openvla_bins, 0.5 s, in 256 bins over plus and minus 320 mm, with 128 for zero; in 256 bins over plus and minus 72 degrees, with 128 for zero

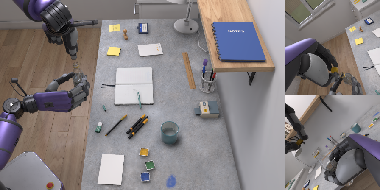R -329 -86 1512, 44 -61 66, 90 33 -29, 49, tips 27 43 217, 36 119 219, 7 118 219, -22 117 212, -48 119 191. L -325 -201 1386, 1 65 76, 30 72 -62, 19, tips 26 -59 217, 41 -105 219, 10 -104 218, -18 -75 98, -39 -73 89. Camera 1995, -1 -65 -76

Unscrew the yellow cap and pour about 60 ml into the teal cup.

135 133 124 128 130 129 52 128 128 128 128 128 128 128 128 128 128 128 128 128 128 128 128 128 128 128 128 128 6 128 128 128 128 128 128 128 128 128 128 128 128 128 128 128
